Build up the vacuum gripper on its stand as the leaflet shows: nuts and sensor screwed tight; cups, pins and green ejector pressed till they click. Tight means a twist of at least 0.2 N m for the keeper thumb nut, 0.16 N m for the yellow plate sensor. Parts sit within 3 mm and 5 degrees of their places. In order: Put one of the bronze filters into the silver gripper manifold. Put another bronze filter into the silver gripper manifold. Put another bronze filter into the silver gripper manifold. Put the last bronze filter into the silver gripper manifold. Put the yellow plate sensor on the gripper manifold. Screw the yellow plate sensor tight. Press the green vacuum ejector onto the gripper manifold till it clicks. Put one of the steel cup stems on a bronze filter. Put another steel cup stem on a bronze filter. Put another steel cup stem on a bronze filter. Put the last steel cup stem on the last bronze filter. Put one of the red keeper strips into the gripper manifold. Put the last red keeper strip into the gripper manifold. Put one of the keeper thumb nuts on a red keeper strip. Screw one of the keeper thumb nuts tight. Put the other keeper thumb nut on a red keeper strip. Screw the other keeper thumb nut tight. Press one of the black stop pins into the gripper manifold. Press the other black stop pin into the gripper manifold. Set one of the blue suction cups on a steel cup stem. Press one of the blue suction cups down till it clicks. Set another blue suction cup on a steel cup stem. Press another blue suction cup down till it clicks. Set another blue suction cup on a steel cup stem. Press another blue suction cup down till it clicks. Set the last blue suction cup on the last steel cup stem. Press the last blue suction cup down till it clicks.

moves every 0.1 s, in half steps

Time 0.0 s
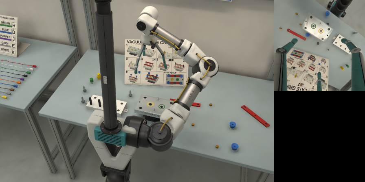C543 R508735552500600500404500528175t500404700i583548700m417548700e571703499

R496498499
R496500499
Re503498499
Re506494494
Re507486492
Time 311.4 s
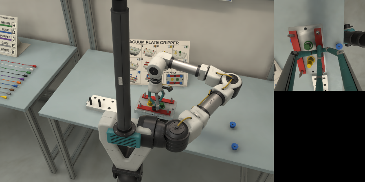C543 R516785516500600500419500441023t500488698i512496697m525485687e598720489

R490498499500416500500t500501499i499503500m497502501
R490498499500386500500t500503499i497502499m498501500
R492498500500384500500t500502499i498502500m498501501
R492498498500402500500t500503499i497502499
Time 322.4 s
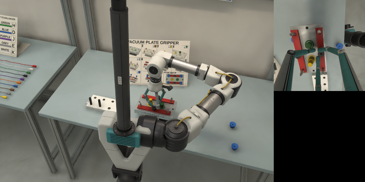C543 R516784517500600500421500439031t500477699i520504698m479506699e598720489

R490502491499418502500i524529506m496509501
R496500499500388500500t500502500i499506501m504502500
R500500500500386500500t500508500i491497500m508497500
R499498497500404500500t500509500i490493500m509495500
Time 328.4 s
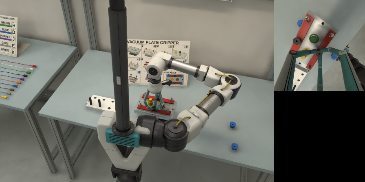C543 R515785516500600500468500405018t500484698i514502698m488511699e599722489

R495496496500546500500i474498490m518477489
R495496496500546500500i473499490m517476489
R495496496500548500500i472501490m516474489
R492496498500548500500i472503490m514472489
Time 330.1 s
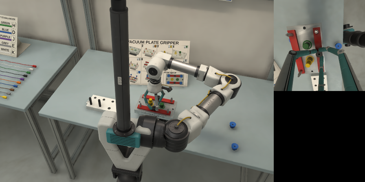C543 R516785516500600500419500442020t500483698i514495697m491515698e598721489

R489492501t500499500i500503500m497500501
R487470502t500499499i500504500m496500500e501482498
R477446505500498500500t500502499i497502500m499499500
R445432516500490500500t500501499i497503499m499500500
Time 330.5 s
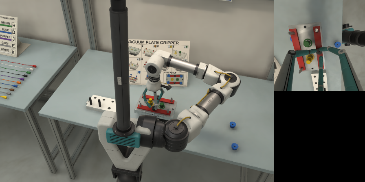C543 R514781516500600500419500441021t500483697i514498697m488515699e597719490

R409434528500482500500i499504500m498500500
R377448537500474500500t500498501i504508501m496498500
R359462542500468500500t500498502i505509502m495497501
R352476544500466500500t500498502i504507502m496497501
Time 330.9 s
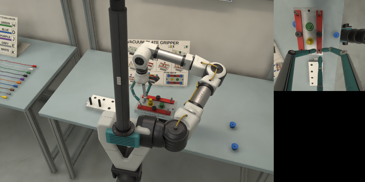C543 R496773522500600500428500431026t500480699i517507698m483512699e583714501

R350484545502466501500t500498501i502505501
R349492547502466501500m499499500
R347498546502466501500
R347504546501466503500
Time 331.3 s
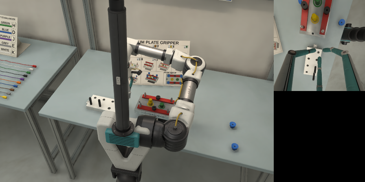C543 R476772529501600499440500420029t500479699i519510699m482511699e561712512

R348508544501468503500
R348514544501468503500
R350520545502468501500
R352532544502468501500
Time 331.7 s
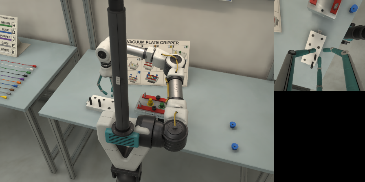C543 R453774536500600499454499411030t500479699i519510699m482511699e538712517

R362542540502468501500
R392554531502476501500
R426558521504484501500
R460546513
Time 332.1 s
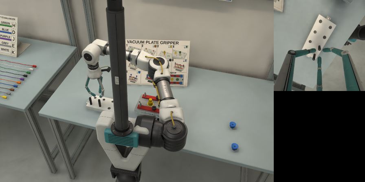C543 R434781542501600499467499405030t500479699i519510699m482511699e519716517

R482528505503496503500
hold
R496504499
hold
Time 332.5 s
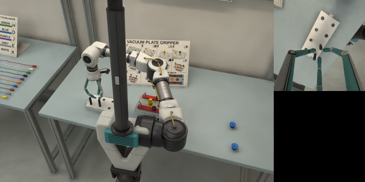C543 R432785543500600500469500405030t500479699i519510699m482511699e517718517

R501500498500500500500
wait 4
R501498498
hold
hold
R509502492
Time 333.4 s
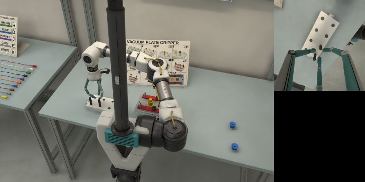C543 R432785543500600500469500405030t500479699i519510699m482511699e518718517

R516510490
R516530490
R511552493
R504568495
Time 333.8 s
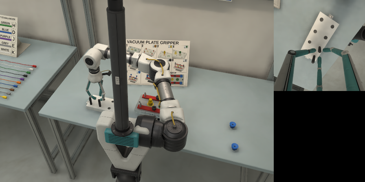C543 R434789542500600500469500405030t500479699i519510699m482511699e520720518

R499572496t500502500i498500500m502498500
R499552497501498498500t500505500i496499500m504497500
R499530497
Rt500505500i497498500m504498500
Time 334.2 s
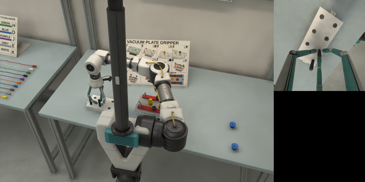C543 R434798542500600500470500405022t500483699i515509699m485509699e520724518

R499504497500500500500t500505500i497498500m504498500
Rt500505500i497498500m504498500
Rt500505500i497498500m504497500
Rt500505500i497498500m504497500
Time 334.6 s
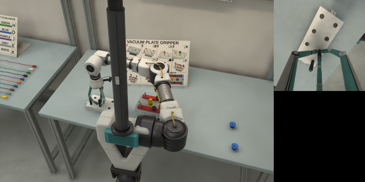C543 R434799541500600500470500405012t500489700i512507699m489507700e520725518

Rt500499500i497498501m500499500
Rt500501499i501500500m502499499
Rt500509497i492495497m511493496
R501494498t500516494i485491493m518489492
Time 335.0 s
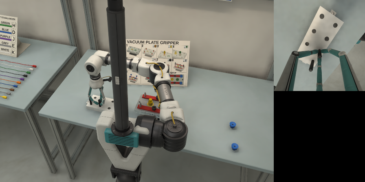C543 R434799541500600500470500405010t500490699i511506699m490506700e520725518

R501472498i483491493m518489492
R507448498
R538430493t500512496i483490493
R575424488
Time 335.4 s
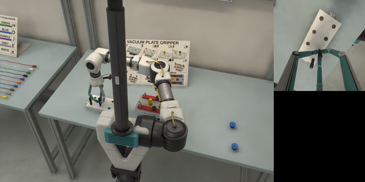C543 R436793541500600500470500405008t500491699i510506699m491506700e522722518

R611426487
R633432483
R644438482t500514495i482490492m518488492
R647442479t500515494i480489490m521487490
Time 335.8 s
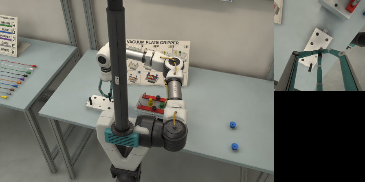C543 R454782539500600501470501405008t500491699i510506699m491506700e540716517

R649446480t500517494i478487490m523485489
R649450480t500518493i477487489m525485488
R651458480
R646466481
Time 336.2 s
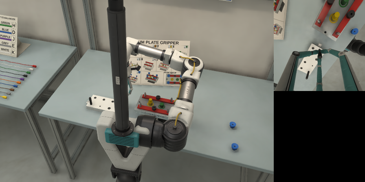C543 R477775537499600501470501405008t500491699i510506699m490506699e562713511

R621486483t500516494i479488490m522487489
R588506486t500512496i484491493m518489492
R551514491
R525512495
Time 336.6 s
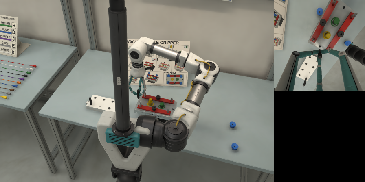C543 R494774535499600500470500405008t500491699i510506699m490506699e577714505

Rm518490492
R501502498
hold
hold
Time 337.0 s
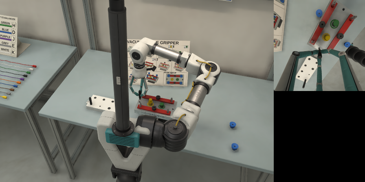C543 R496775535500600500470500405008t500491699i510506699m490506699e578715504

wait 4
R496498499
hold
hold
R496504501497500501500
R496512501497500503500
R495518503494500505500
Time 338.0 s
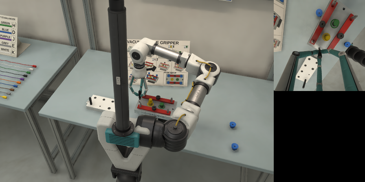C543 R495776535499600499470499405008t500491699i510506699m490506699e578716505

R497522501
R497522501
R498526499
R498528499
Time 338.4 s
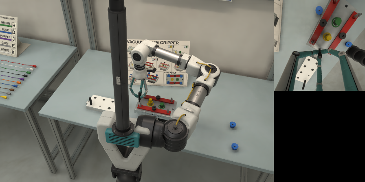C543 R495779535498600497470497405008t500491699i510506699m490506699e578718505

R497528497
R497526497
R497526497i482490492m519489492
R498526499t500515495i480489491m522488490
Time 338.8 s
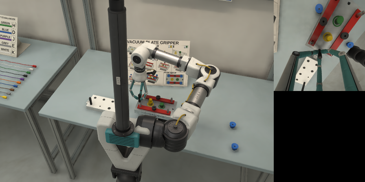C543 R495783535498600498470497405008t500491699i510506698m490506699e578720505

R498528499t500517494i478488490m524487489
Ri477487489m526486488
hold
Rt500519493i478487491m524486489
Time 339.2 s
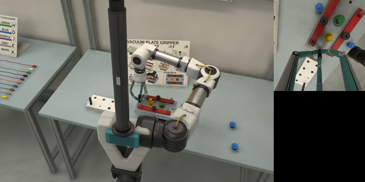C543 R495784535498600498470497405007t500491699i510506698m491506699e578721505

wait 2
R499508497
R499502497
R499498497
R499496497
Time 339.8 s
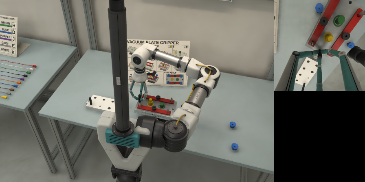C543 R495784535498600498470497405008t500492698i510506698m491506699e578721505

hold
hold
hold
Rt500509497i488493496m513492495
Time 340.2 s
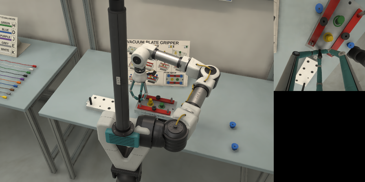C543 R495784535498600497470497405008t500491699i510506699m490506699e578721505

R497498497500498500500t500500499i500500501m501500500
Rt500499500i501500500m499500500
R496496499500500500500t500499500i501501500m499501500
R498480499t500499500i501501499m499501499
R498458499t500498500i502501500m498501500
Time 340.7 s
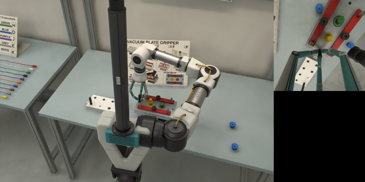C543 R495783535498600497470497405013t500489699i512507699m488507700e578721505

R498432499t500493500i505503500m495503500
R496414499t500493500
R497412497
R497424497t500498501
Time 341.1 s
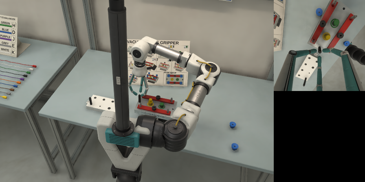C543 R495772535498600498470497405025t500482699i517510699m484510700e578715505

R497448497
hold
hold
hold
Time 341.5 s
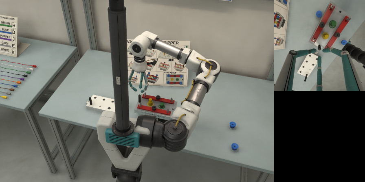C543 R495766535498600497470497405026t500481700i517510699m483510700e577712504

hold
B500501500
B496508497
B489519493
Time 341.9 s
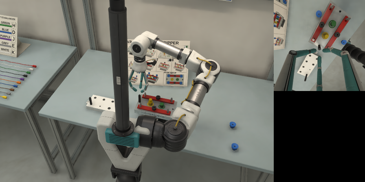C543 R495766535497600497469496405026t500481700i517510699m483510700e576712504

B482532489
B476543485
B472551482
B470554481
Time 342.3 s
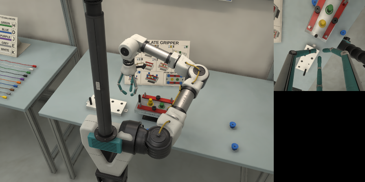C543 R478766528498600497465497406026t500481700i517510699m483510700e559711496

B471552481
B474545483
B479535487
B486524491
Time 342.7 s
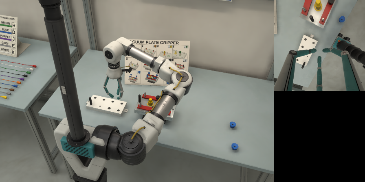C543 R462766522498600498461497408026t500481700i517510699m483510700e543712484

B493511496
hold
hold
hold
